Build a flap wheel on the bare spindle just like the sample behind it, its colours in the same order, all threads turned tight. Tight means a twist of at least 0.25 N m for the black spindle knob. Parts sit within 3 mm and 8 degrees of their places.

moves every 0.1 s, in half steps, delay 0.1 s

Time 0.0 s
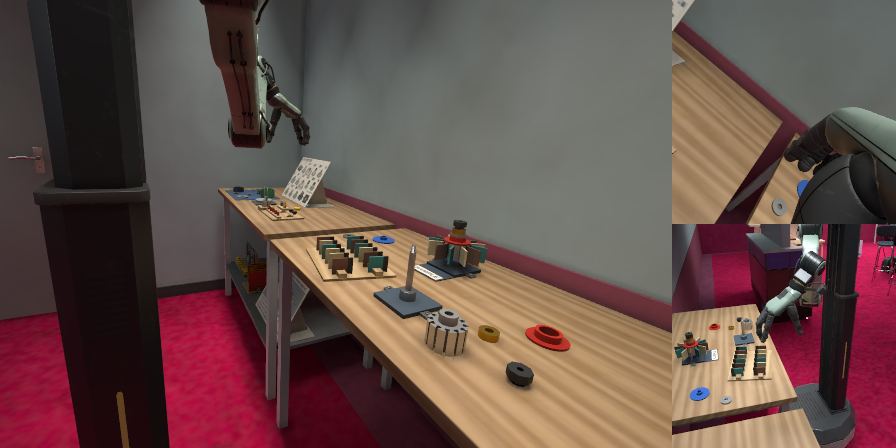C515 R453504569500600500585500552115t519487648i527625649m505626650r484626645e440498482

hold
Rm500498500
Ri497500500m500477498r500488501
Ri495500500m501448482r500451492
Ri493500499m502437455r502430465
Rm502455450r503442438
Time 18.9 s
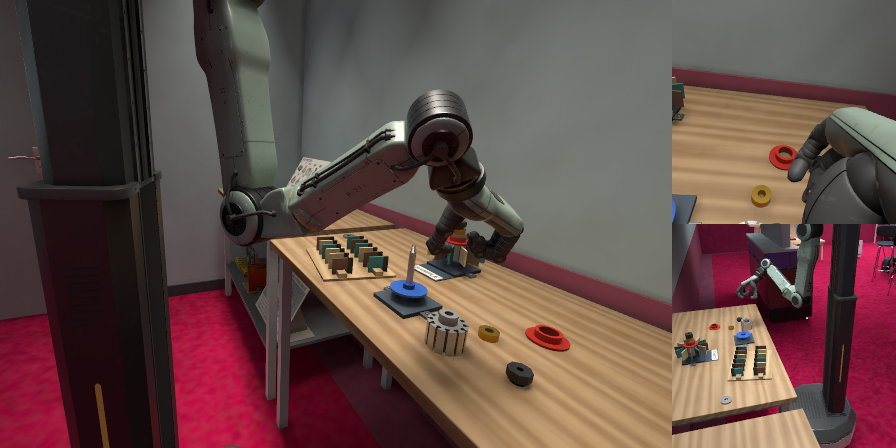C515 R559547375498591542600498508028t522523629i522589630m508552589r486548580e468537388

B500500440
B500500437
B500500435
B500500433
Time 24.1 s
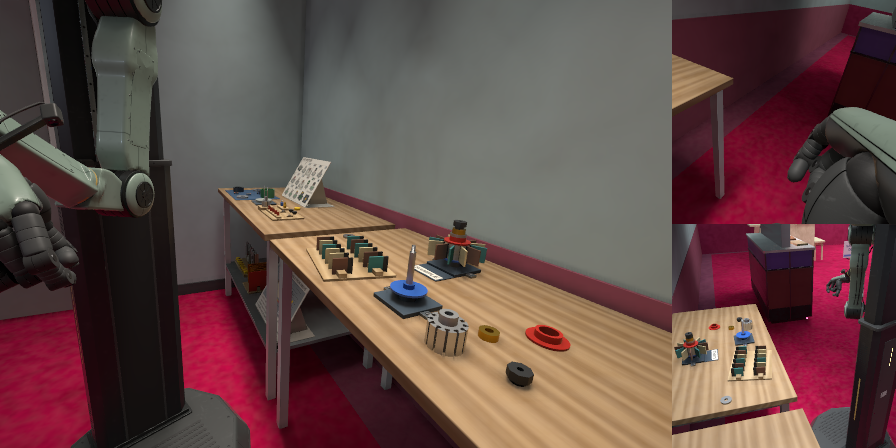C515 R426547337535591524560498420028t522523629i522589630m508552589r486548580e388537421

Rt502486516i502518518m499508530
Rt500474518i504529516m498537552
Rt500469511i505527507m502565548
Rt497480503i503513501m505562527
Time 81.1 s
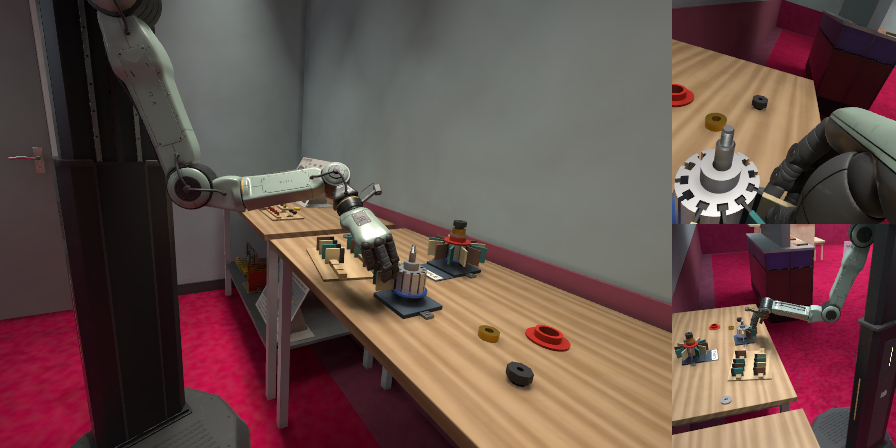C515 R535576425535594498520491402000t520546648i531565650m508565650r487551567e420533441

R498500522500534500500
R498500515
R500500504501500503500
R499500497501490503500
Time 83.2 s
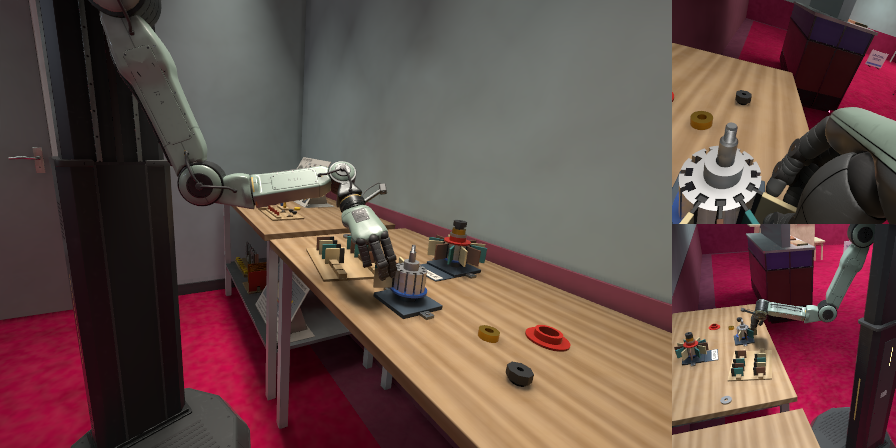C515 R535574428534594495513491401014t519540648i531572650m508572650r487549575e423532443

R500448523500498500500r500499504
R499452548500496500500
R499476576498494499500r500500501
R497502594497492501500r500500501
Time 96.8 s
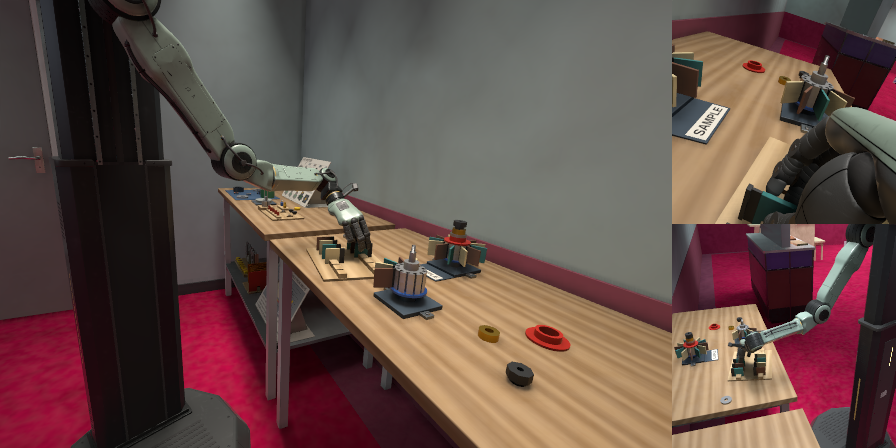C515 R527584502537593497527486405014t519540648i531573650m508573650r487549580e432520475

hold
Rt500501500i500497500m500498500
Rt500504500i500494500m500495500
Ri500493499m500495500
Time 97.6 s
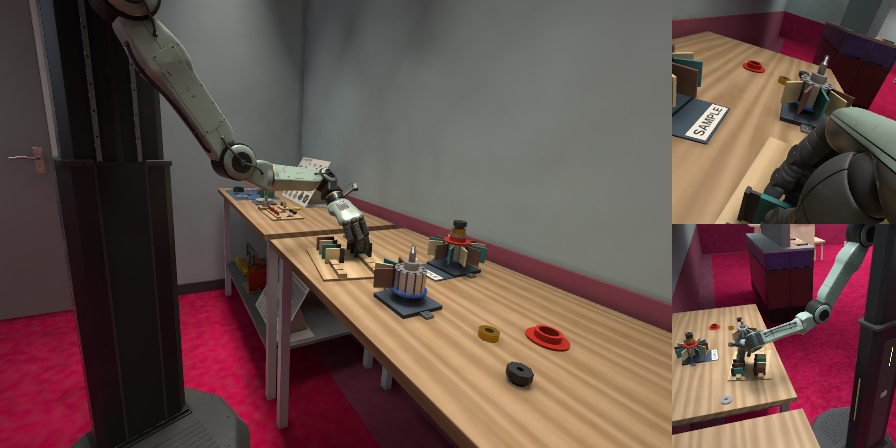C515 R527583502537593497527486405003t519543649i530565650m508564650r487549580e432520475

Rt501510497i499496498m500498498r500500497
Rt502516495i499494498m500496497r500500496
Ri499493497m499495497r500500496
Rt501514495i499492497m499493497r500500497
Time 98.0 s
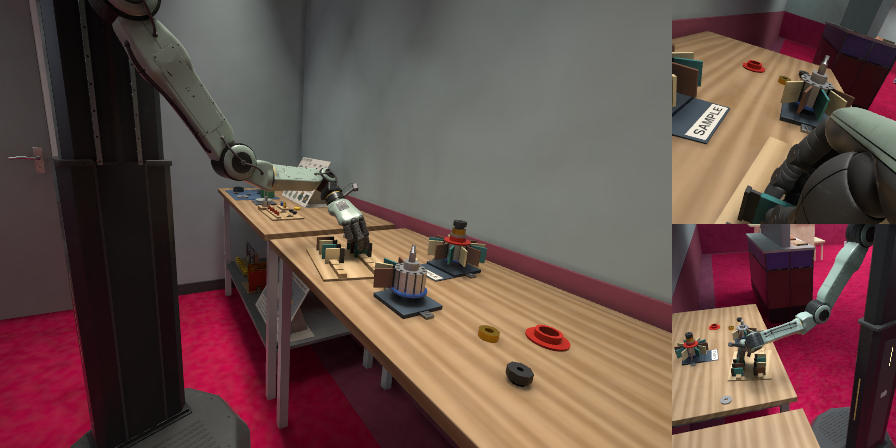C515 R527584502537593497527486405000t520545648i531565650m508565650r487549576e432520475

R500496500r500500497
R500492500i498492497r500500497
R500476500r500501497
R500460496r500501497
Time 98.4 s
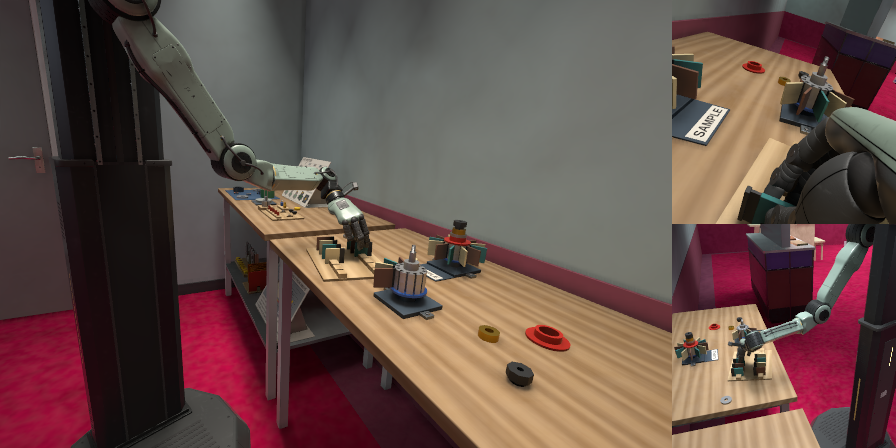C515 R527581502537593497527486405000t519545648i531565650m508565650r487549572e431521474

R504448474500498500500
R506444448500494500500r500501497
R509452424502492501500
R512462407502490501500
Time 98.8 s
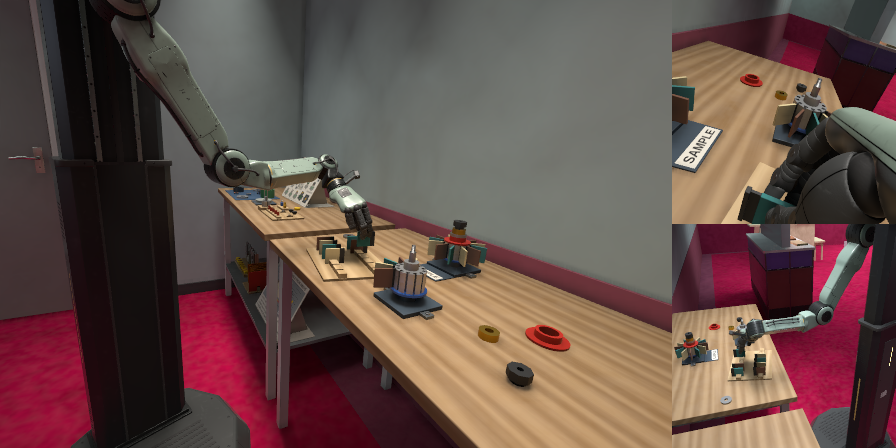C515 R528570491536593499531487406000t519545648i531565650m508565650r487550569e427526466

R514470399500488500500r500501499
R512476398500488500500
R511478397501488498500
R512478398501488498500
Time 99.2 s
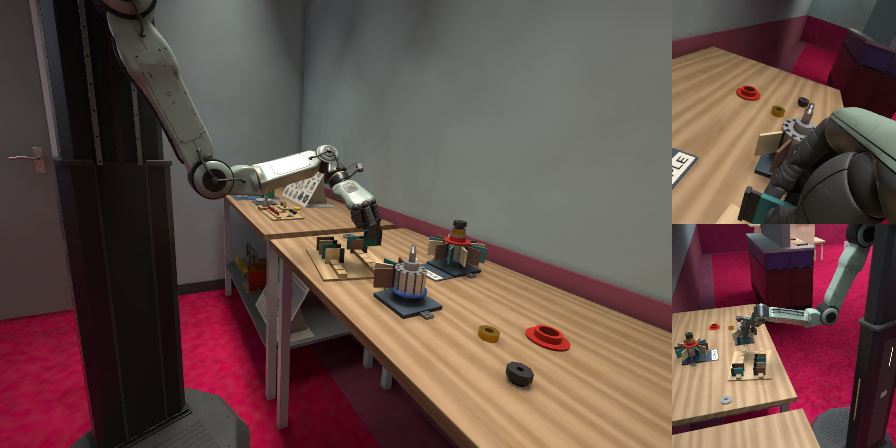C515 R531564469535593504540489409000t519545648i531565650m508565650r487551568e421532453

R512478398500488500500
R512478398500488500500
R512478398501488498500
R511480400501488498500
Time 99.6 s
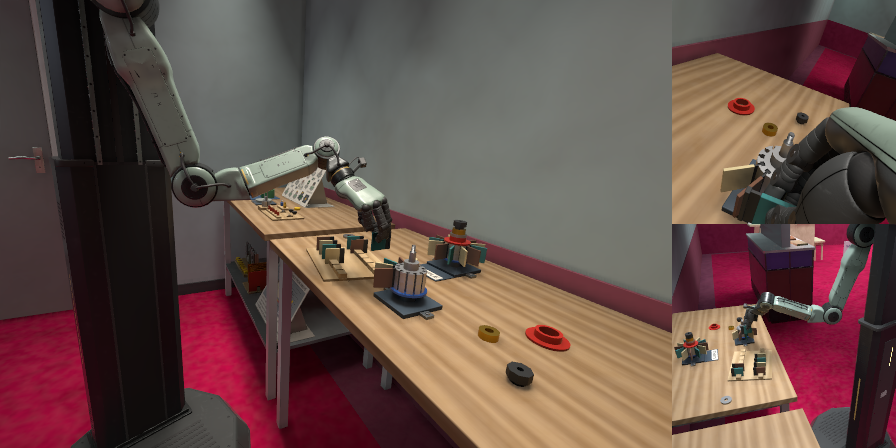C515 R534559446534594509549490414000t519545648i531564650m508565650r487551568e416534443

R511482404500490500500
R511486408500490500500
R510498417498490499500
R507512430498492499500
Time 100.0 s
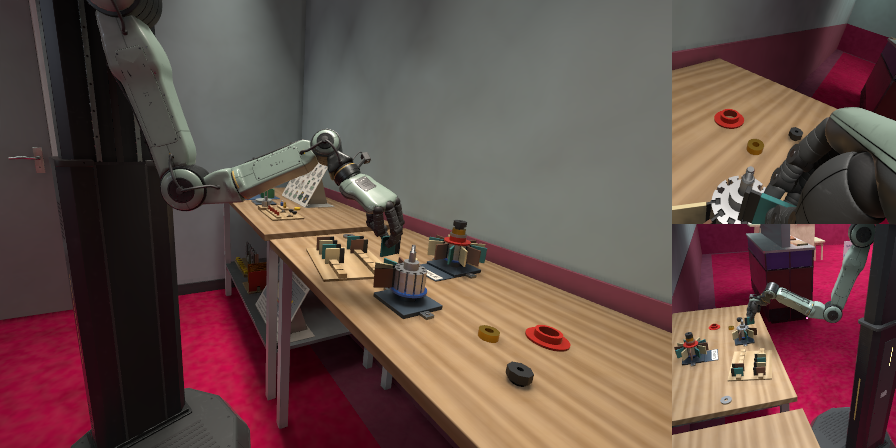C515 R536556426533594512557490418000t519545648i531564650m508565650r487551568e416535437

R505520456500496500500
R502522480
R500514496
hold
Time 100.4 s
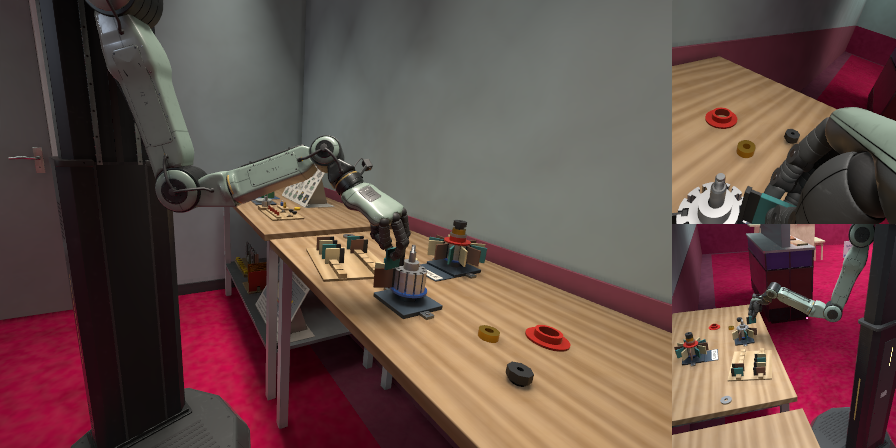C515 R537560420533594513558491419000t519545648i531564650m508565650r487551568e415535435

R500500500
hold
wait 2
R499502502500502500500
R499506502500508500500
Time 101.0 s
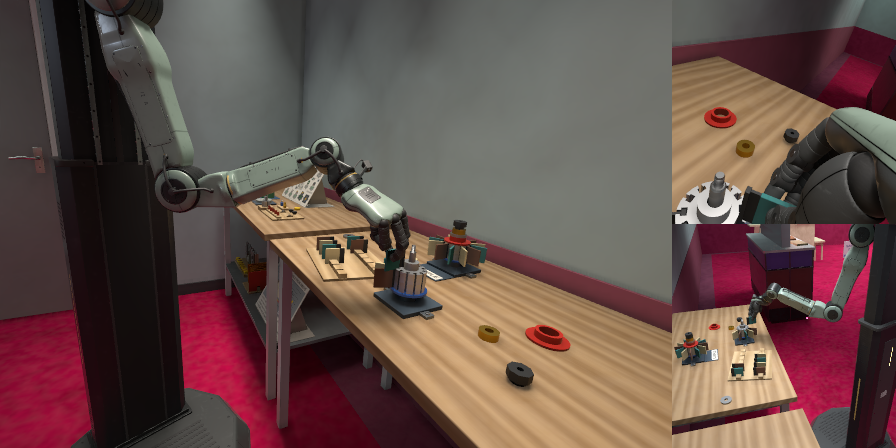C515 R537560420533594513558490419000t519545648i531564650m508565650r487551568e415535435

R501508503502510501500
R502508501502506501500
R500510500
R500512500
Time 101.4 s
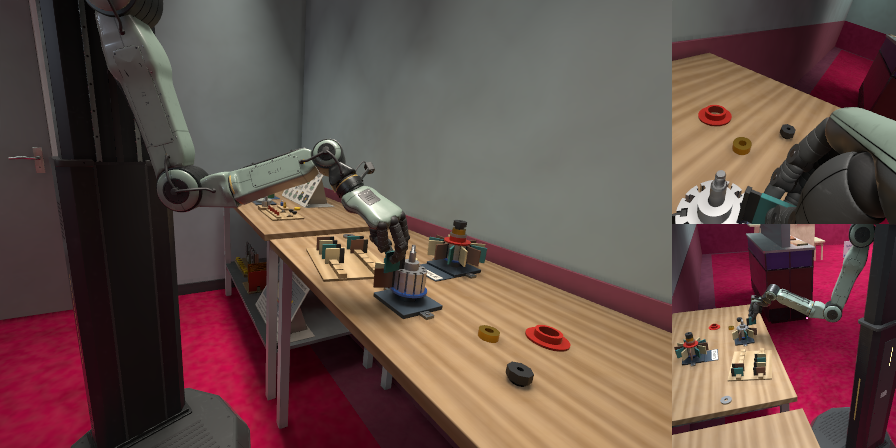C515 R537562420533594512554491416000t519545648i531564650m508565650r487551568e415535436

R500510500
R500510500
R500508500
R498504499
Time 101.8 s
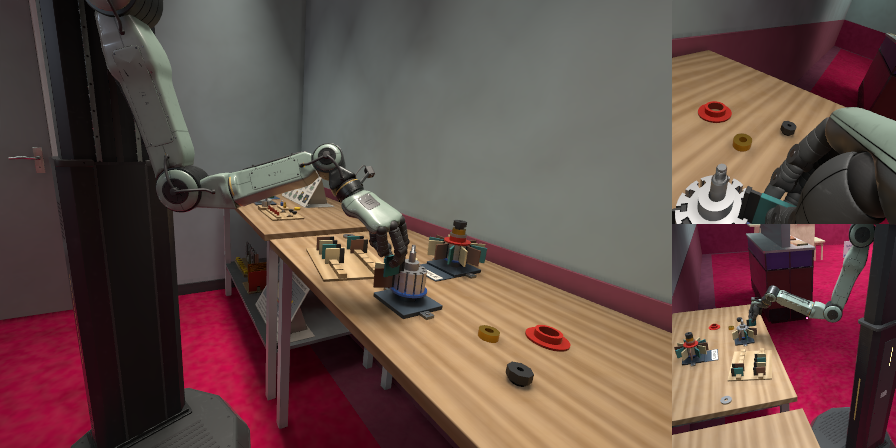C515 R537565420533594512554492416000t519545648i531564650m508565650r487551568e415535436

hold
hold
R500500500
R500508500
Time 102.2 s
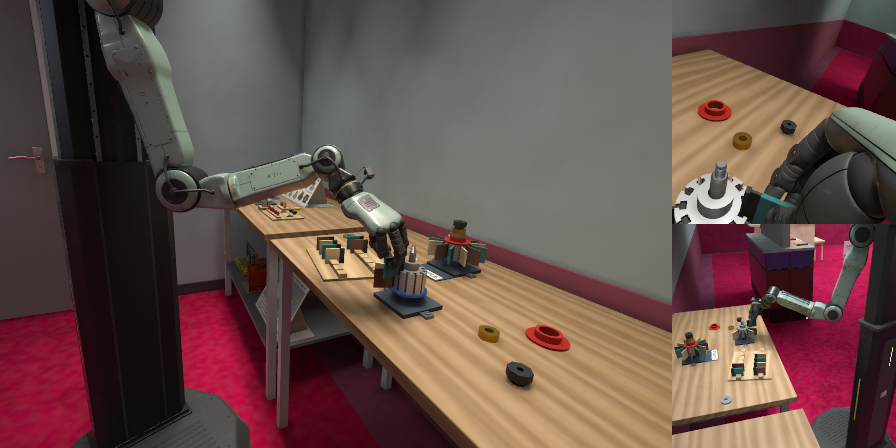C515 R537565420533594512554491416000t519545648i531564650m508565650r487551568e415535436

R500526500
R500538500
R500540500
R499534502500502500500
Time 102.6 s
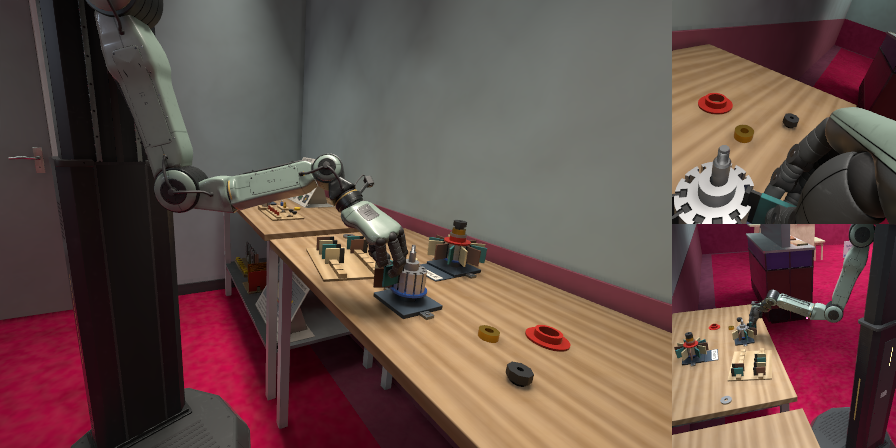C515 R537572420533594512554492416000t519545648i531564650m508565650r487551568e414535436

R497522505500506500500
R495510509500514500500
R492504514500526500500
R491500518500532500500
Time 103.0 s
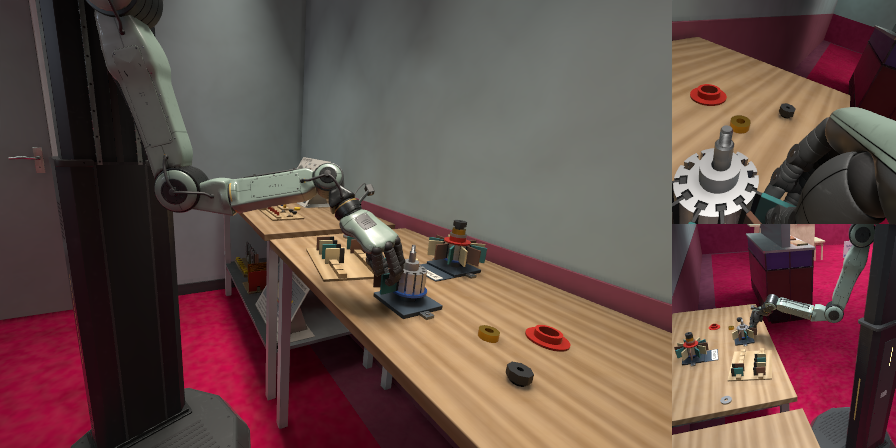C515 R536575421534594508543492410000t519545648i531565650m508565650r487551568e415535437

R492502521500534500500
R494500522500534500500
R494500522499534502500
R497500521499532502500
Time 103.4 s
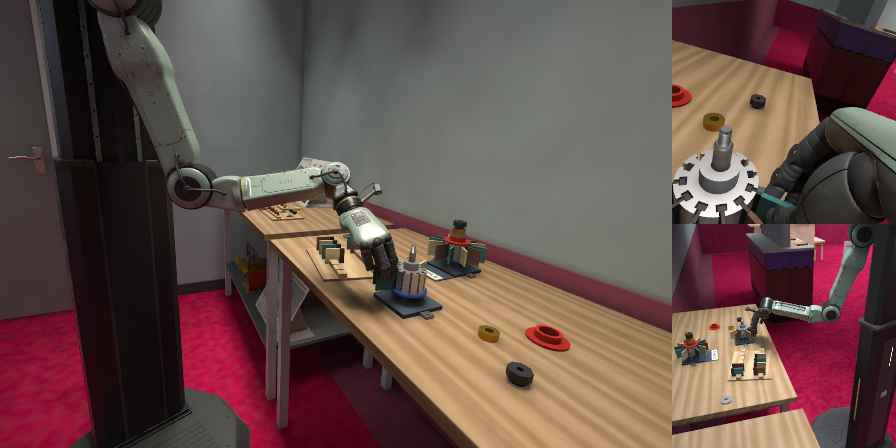C515 R535575425536593498518491402000t519545648i531565650m508565650r487551568e420533441

R497500521500532500500
R499500518502522501500
R500500507501502503500
R499500497499490502500
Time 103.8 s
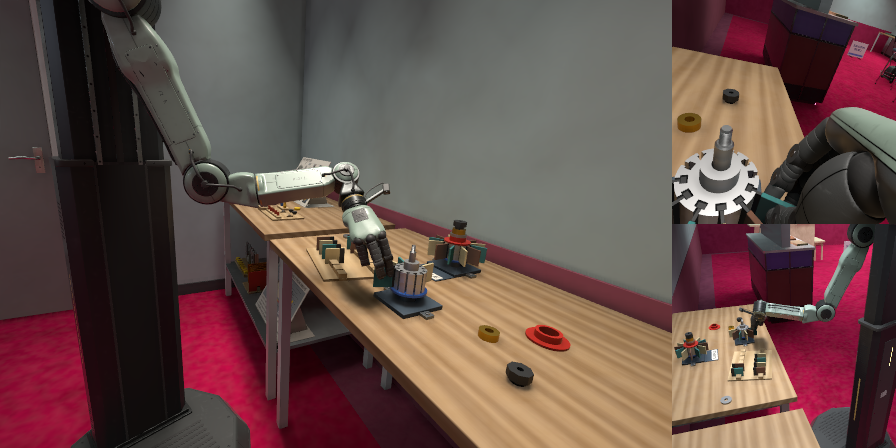C515 R534576428535594493504491400000t519545648i531565650m508565650r487551568e426531444

R499500495500486500500
R499500497500488500500
R499500497500494500500
Rt500514496
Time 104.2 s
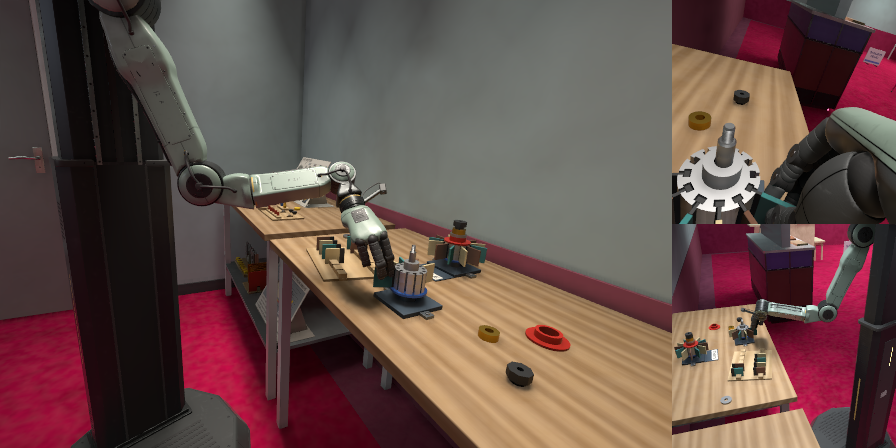C515 R534575428535594496512491401000t519545648i531565650m508565650r487551568e423532443

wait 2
Rt500508497i499495498m500497498
R500500500t500501500i500499500m500499500
Rt500499500i500501500m500501500
hold
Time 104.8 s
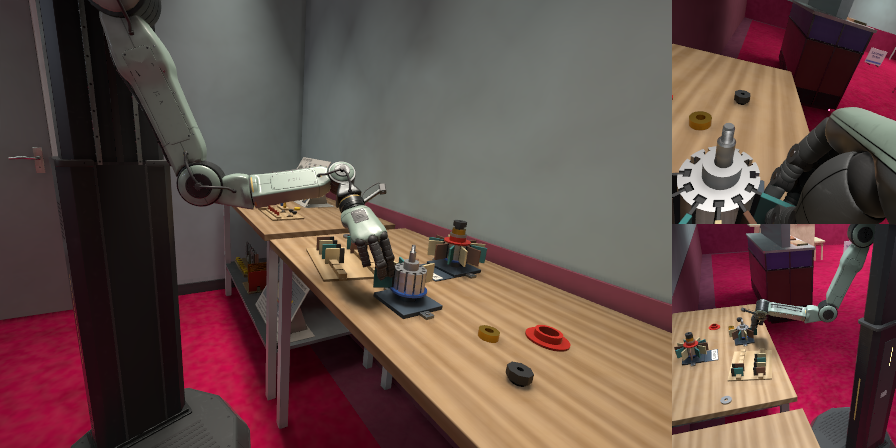C515 R534575428535594496512491401002t519544649i531565650m508565650r487551568e423532443

Rt500499499i500501499m500501499
Ri500501500m500501500
Rt500495500i500505500m500504500
Rt500495500i500506500m500506500r500498505
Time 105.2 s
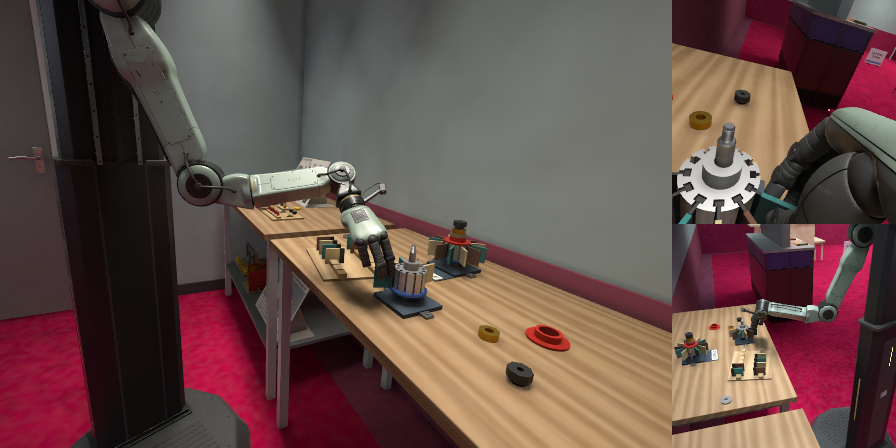C515 R534576428535594496512491401007t519542648i531568650m508568650r487551568e423532443

Rt500497500r500497508
Rr500497508
R500490500t500501500r500499506
R500470500r500500504
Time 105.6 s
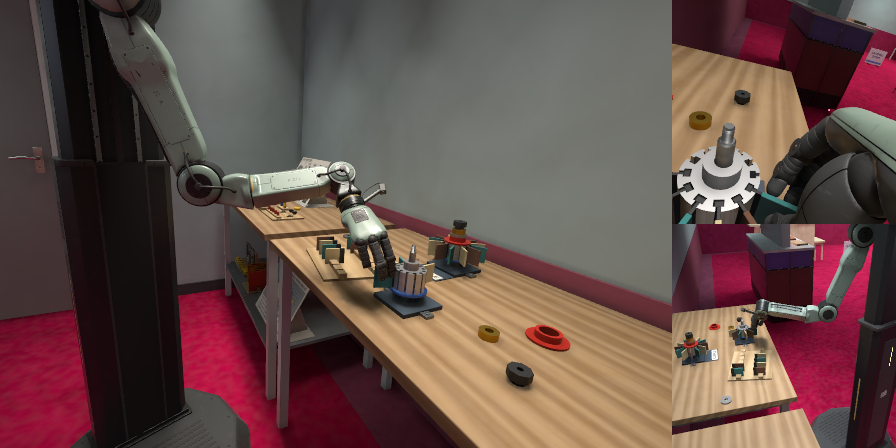C515 R534575428535594496512491401014t519539648i531573650m508573650r487548577e423532443

R494454510
R484448530500498500500
R472460551499496502500r500500501
R461484572497494501500
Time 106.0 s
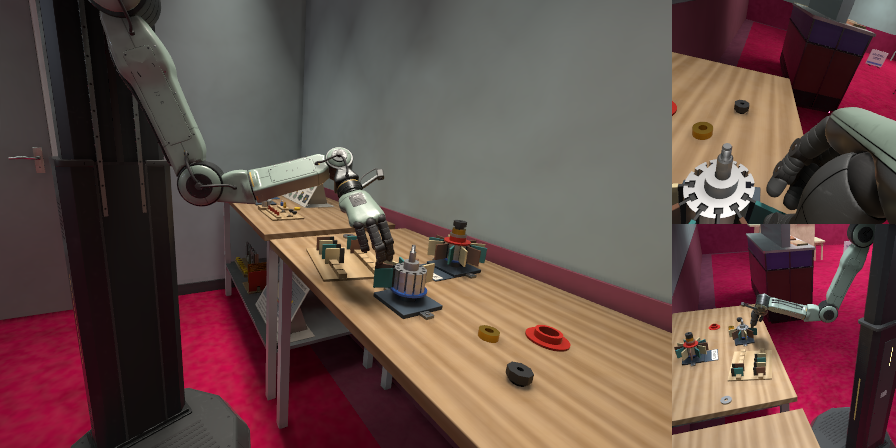C515 R531565434535594496513491401014t519540648i531573650m508573650r487548579e421532444

R455504587498492499500
R451514590497492501500
R451518590497492501500
R453520591500492500500
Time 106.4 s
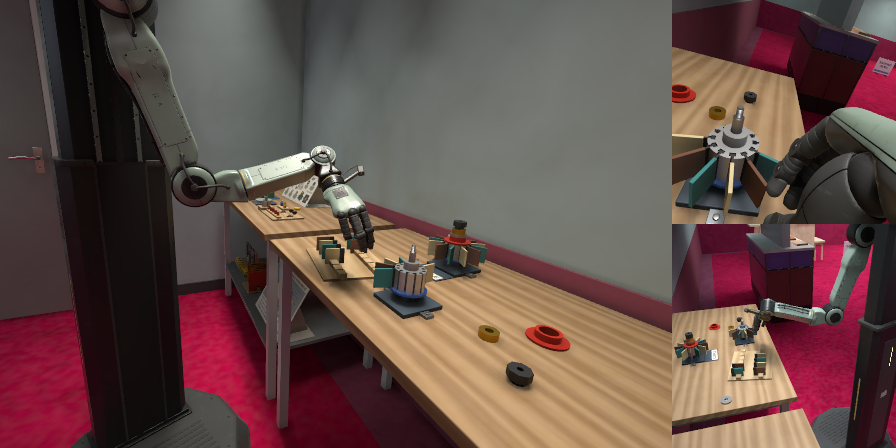C515 R520566453536593496519488402014t519540648i531573650m508573650r487548580e414534448

R451520590500494500500
R451518590497494501500
R455520587497492501500
R458522582500492500500
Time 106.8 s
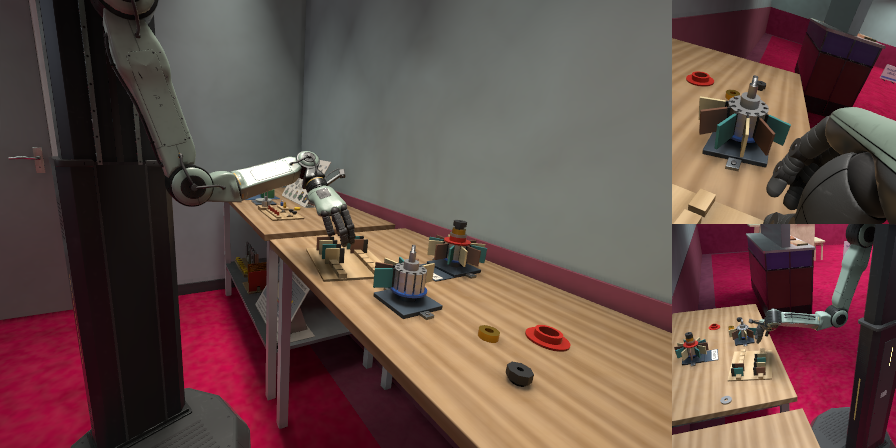C515 R510570473537593496524486404014t519540648i531573650m508573650r487548580e410535452

R464524567502494501500
R475524546501496503500
R486520527
hold
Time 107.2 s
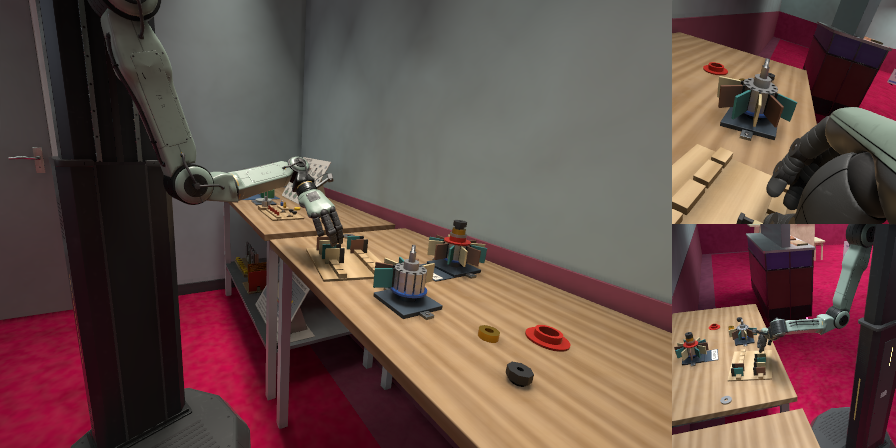C515 R504576484536593496526486405014t519540648i531573650m508573650r487548580e409534455

R499502502
hold
hold
hold
R500518500
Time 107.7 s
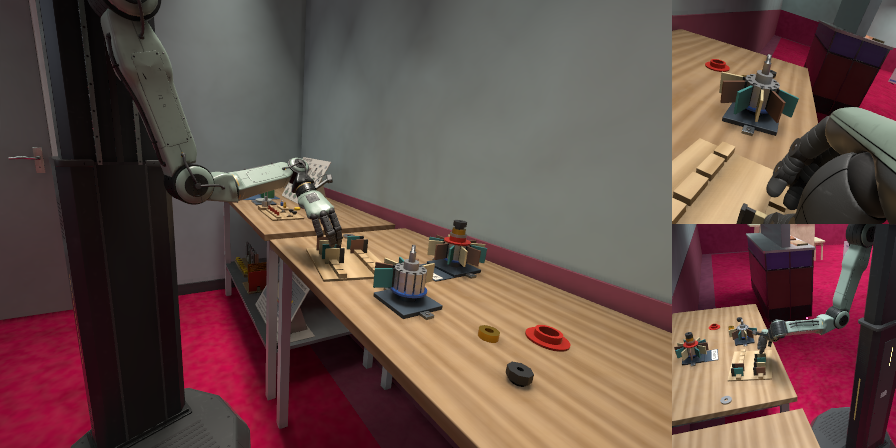C515 R504576484536593497527486405014t519540648i531573650m508573650r487548580e409534455

R501536498
R499538497
R498528499
R500514500
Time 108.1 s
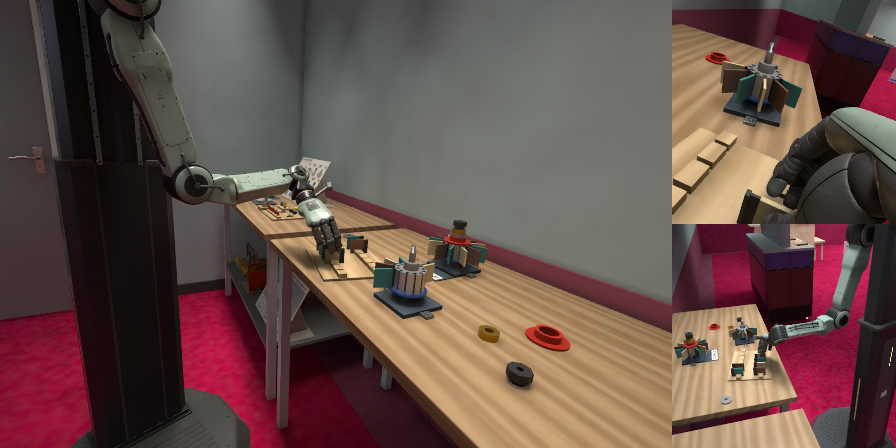C515 R504583484536593497527486405014t519540648i531573650m508573650r487548580e409534455

R500504500
hold
hold
Rt500502500i500497500m500497500
Rt500504500i500496500m500496500
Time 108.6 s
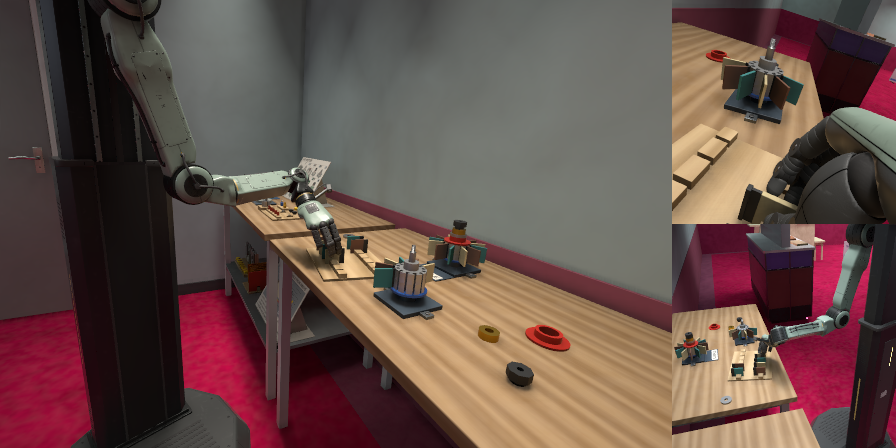C515 R504584484536593497527486405014t519540648i531573650m508573650r487548580e409534455

Ri500495500m500496500
Rt500503500i500495500m500495500
Rt500503500i500495500m500495500
Rt500503500i500495500m500495500
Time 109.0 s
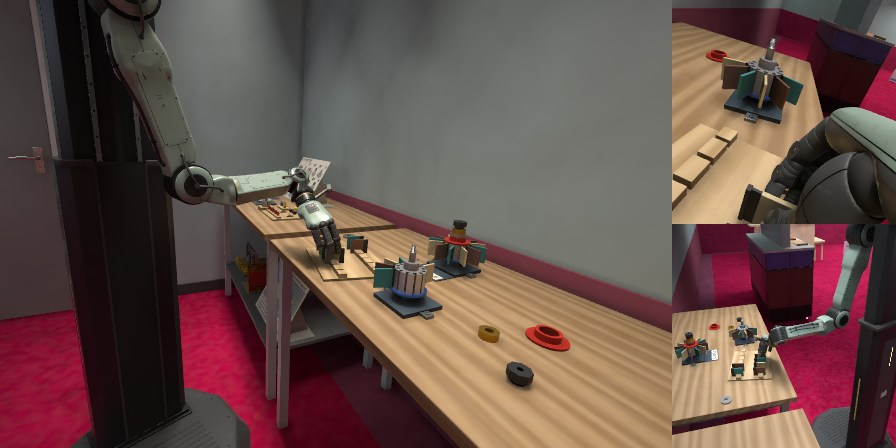C515 R504584484536593497527486405004t519544648i531567650m508567650r487548580e409534455

Rt500501500i499499500m500499500
Rt501507497i499497498m500498498r500500498
Rt502513495i498495497m500495496r500500496
Rt502515495i499494497
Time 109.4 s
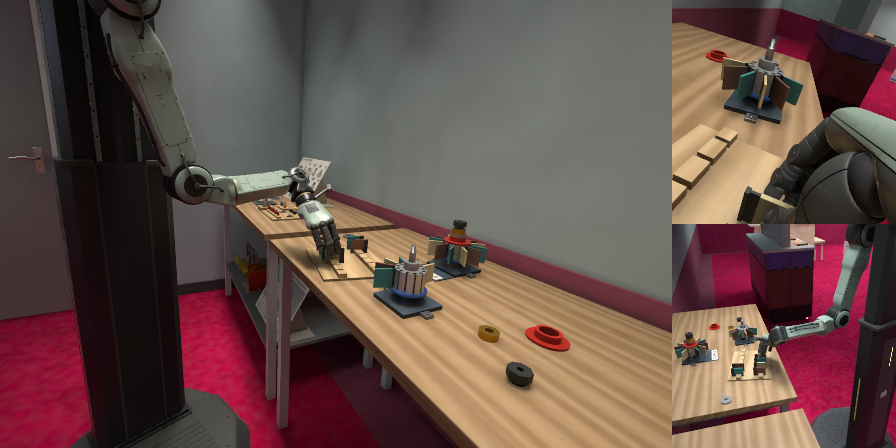C515 R504584484536593497527487405001t519545648i531565650m508565650r487548579e409534455

R500498500t502513496r500500496
R500496500m499494498r500500497
R500484500499500497500t501512496i498493498r500500497
R500468500r500501497
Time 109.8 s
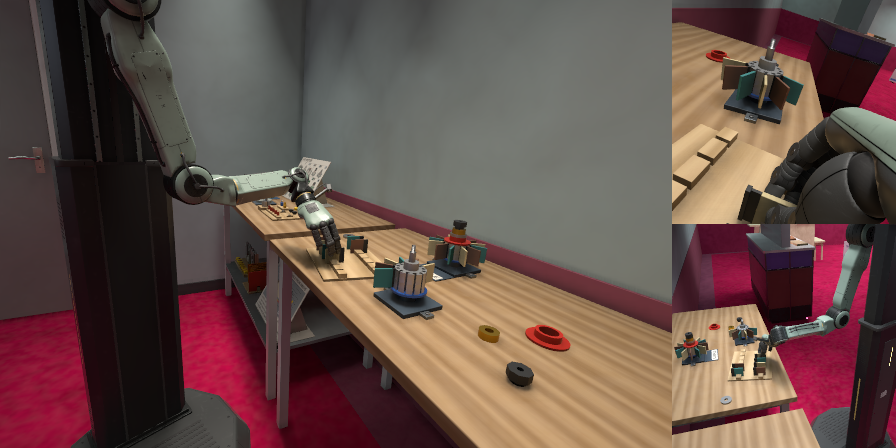C515 R504583484536593497527486405000t520546648i531565649m508565649r487548574e409534455

R509458482500498500500
R524456452502492501500r500501497
R536458428502488501500
R543464416500488500500r500501497
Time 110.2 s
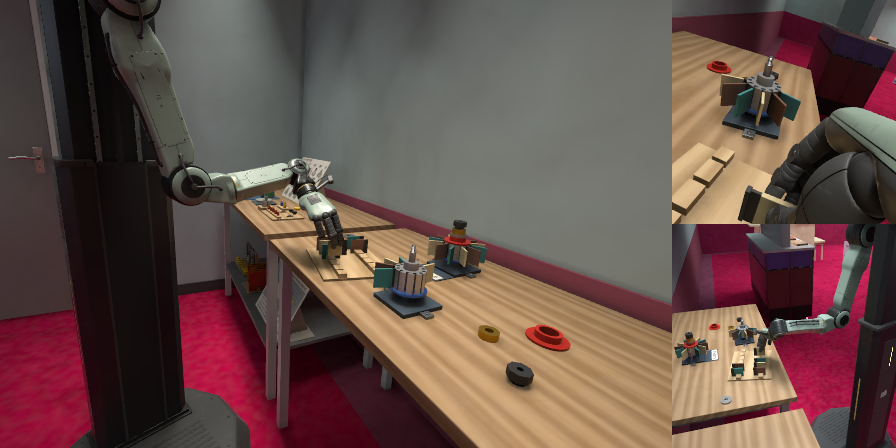C515 R507574477536593499531487406000t519545648i530565650m508565649r487549570e407536450

R546466411500488500500
R545468410500486500500
R545470413500486500500r500502499
R546470411501488498500
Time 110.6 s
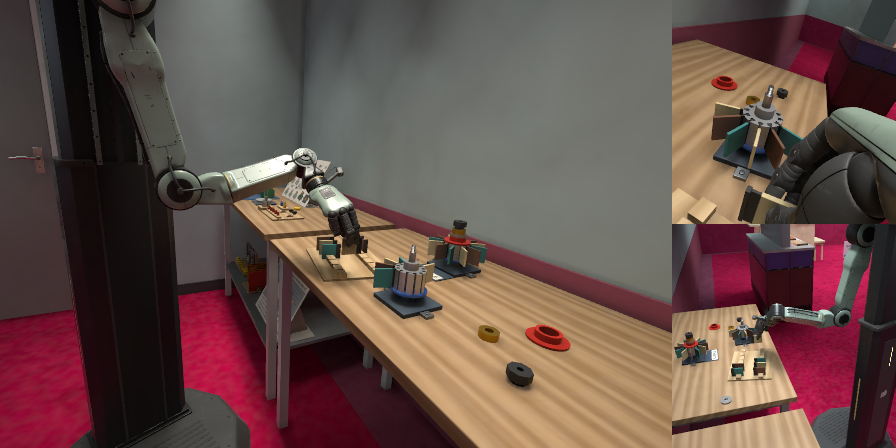C515 R517566458535594504541489409000t519545648i530565650m508565649r487550568e406536444

R545470410501488498500
R545470410500486500500
R545470413500486500500
R546472416501488498500
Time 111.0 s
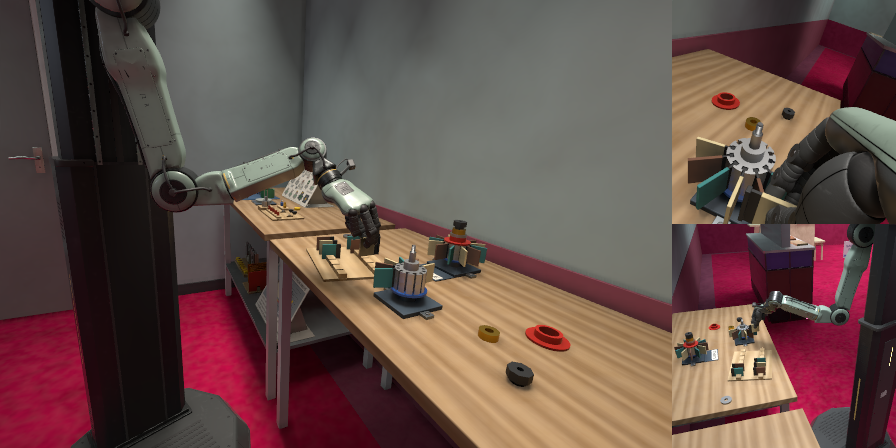C515 R528559438534594509550490414000t519545648i530565650m508565649r487552567e410536440

R543484421501490498500
R538502429500490500500
R526512448500492500500
R513520475
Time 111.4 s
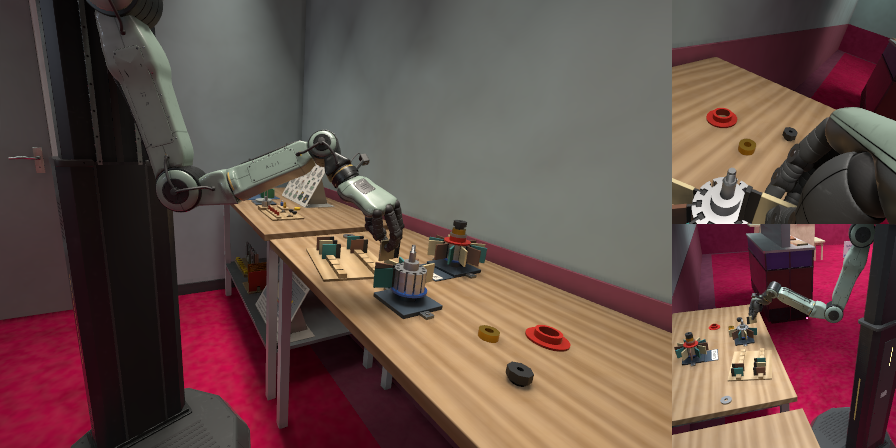C515 R536557421532594512557491419000t519546648i530565650m508565649r487552567e416535436

R504518493
R500510500
hold
hold
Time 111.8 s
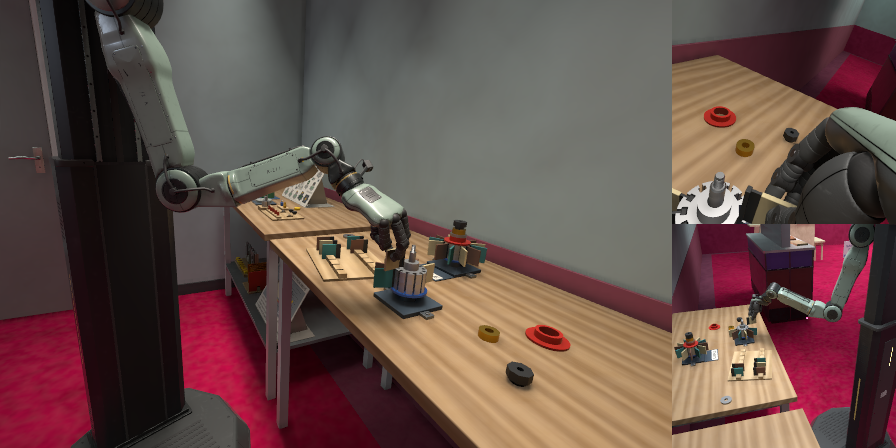C515 R537560420532594513558491419000t519545648i530565650m508565649r487552567e415535435

hold
R500502504498506499500
R499506506498510496500
R500508504499510497500
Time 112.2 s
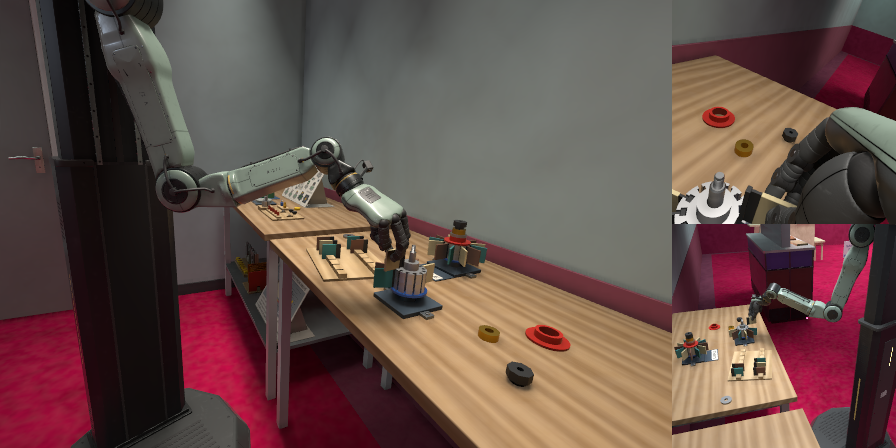C515 R537561420534594511555490417000t519545648i530565650m508565649r487552567e415535436

R499508502
R499508502
R498510499
R500508500
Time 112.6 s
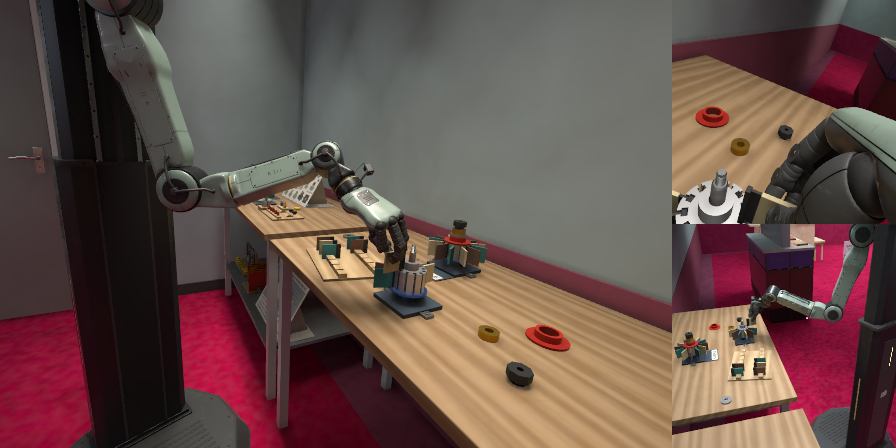C515 R537563420535593510552489416000t519545648i530565650m508565649r487552567e414535436

R500508500
R500508500
R498508499
R498506499
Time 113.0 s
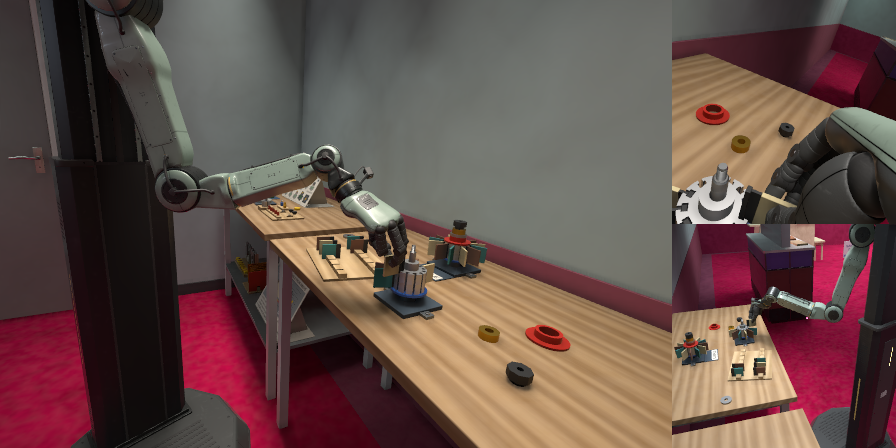C515 R537564420535593510552489416000t519545648i530565650m508565649r487552567e414535436

hold
hold
hold
R500520500
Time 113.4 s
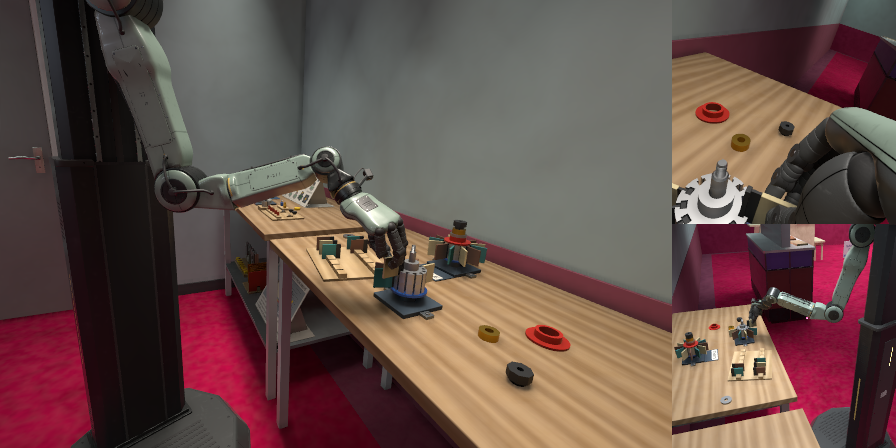C515 R537565420535593510552489416000t519545648i530565650m508565649r487552567e414535436

R500540500
R500544500
R499538502500502500500
R497524505498510499500
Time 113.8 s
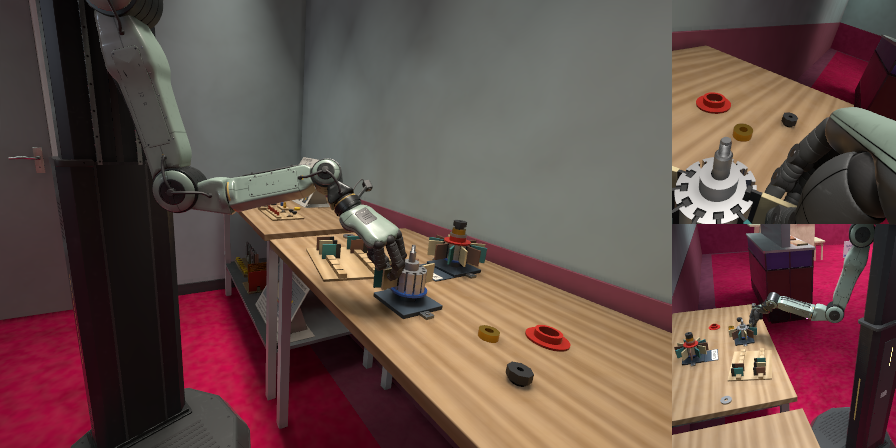C515 R537574420534593510552490415000t519545648i530565650m508565649r487552567e413535436

R496510511498520499500
R492502516500528500500
R492500521500534500500
R491500523500536500500
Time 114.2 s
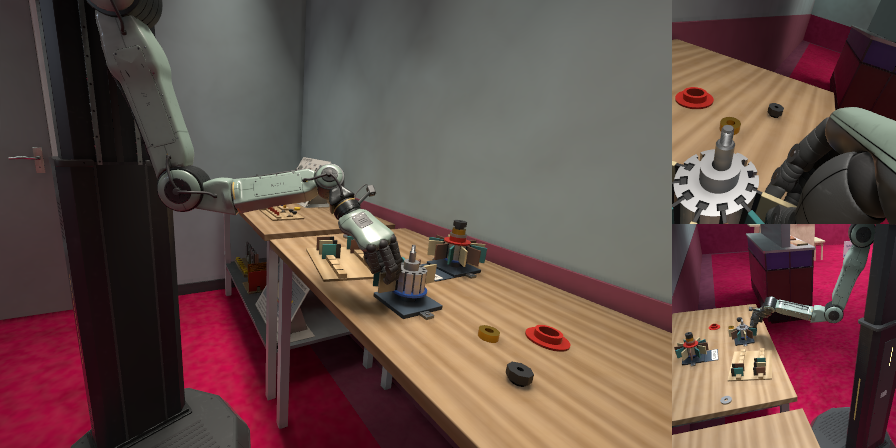C515 R536575423536593502533489406000t519546648i530565650m508565649r487552567e416534439

R493500524500538500500
R495500525501538503500
R497500524501534503500
R499500513t500512496i499494498m499494497
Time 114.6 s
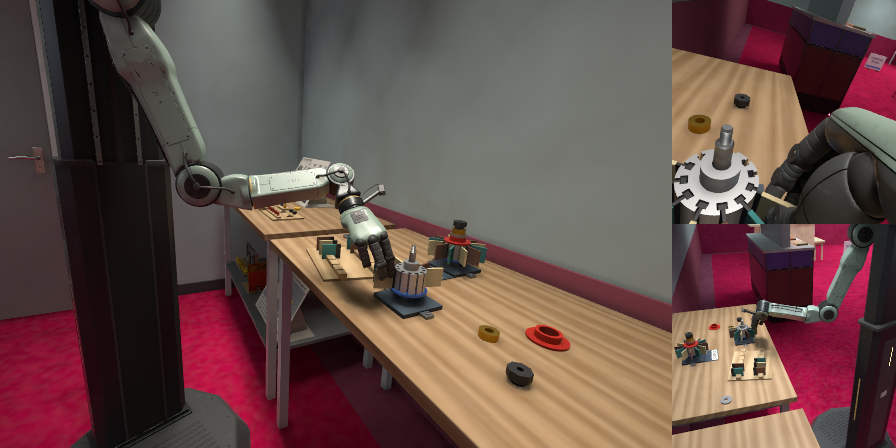C515 R534576428535593492506489401000t519546648i530565650m508565649r487552567e424531444

R500500504500500500500
R499500497502490501500
R499500495502486501500
R500500496500490500500
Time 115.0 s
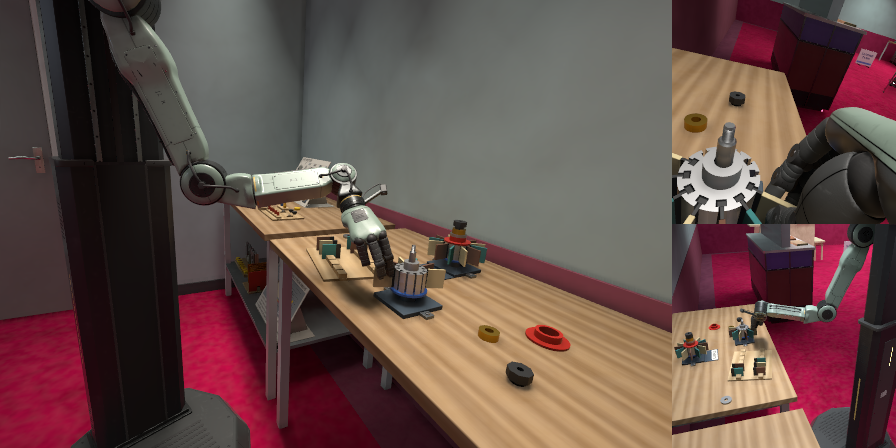C515 R534576428535593494510489401000t519545648i530565650m507565649r487552567e423532443

hold
hold
Rt500509497i499495498m500496498
Rt500503499i500498499m500499499
Rt500499500i500501500m500501500
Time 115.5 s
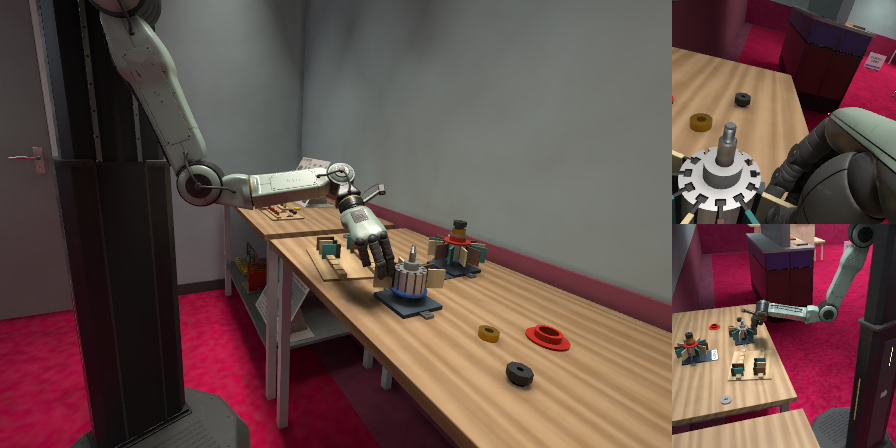C515 R534576428536593494512489401002t519545648i531566650m508565649r487552567e422532443

hold
Rt500499500i500501500m500501500
Ri500501500m500501500
Rt500497500i500503500m500503500
Rt500496500i500504500m500503500
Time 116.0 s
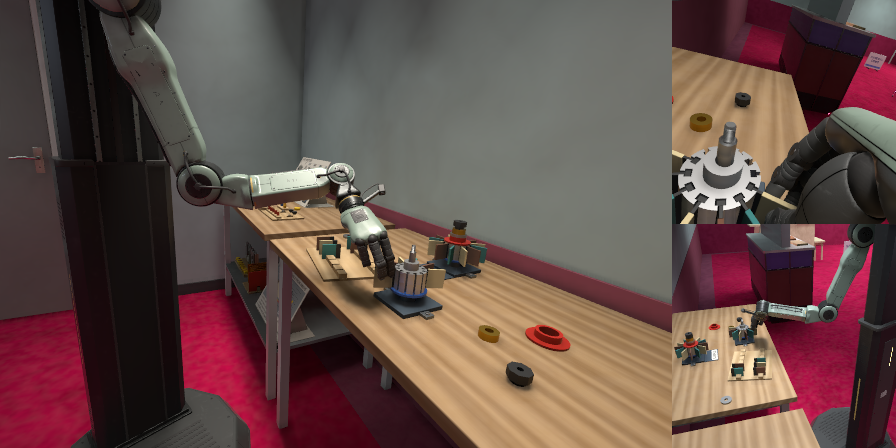C515 R534576428536593494512489401005t519543648i531567650m508567649r487552567e422532443

Rt500497500i500504500m500504500r500499502
Ri500503500m500504500r500497507
R500496500r500497508
R500480500r500498508
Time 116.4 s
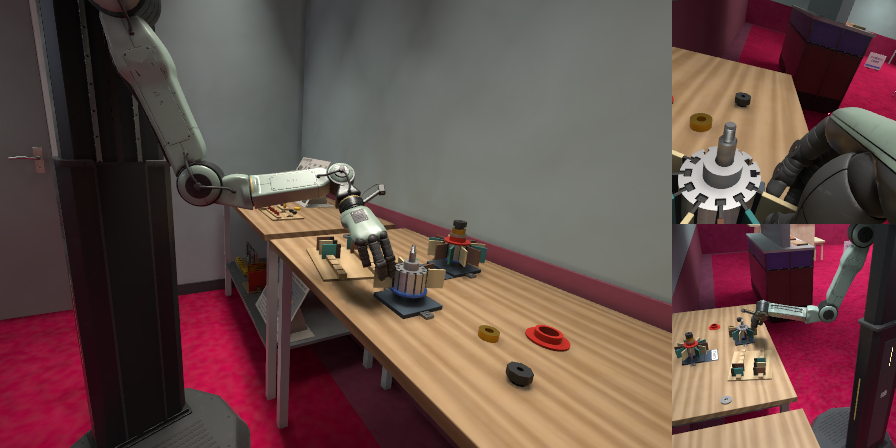C515 R534575428536593494512489401013t519540648i530572650m508572649r487550572e422532443

R498460503t500500501r500499506
R497450521500498500500
R496452546
R492470572497496501500m501500500
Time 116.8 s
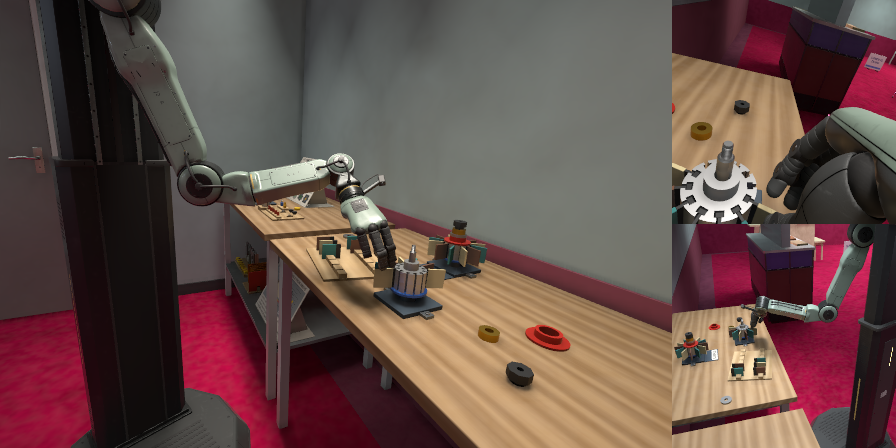C515 R534567431536593495513489401014t519540649i530572650m508572649r487548579e423532445

R489490592497494501500
R490504599500494500500
R490510599500496500500
R488512598500496500500
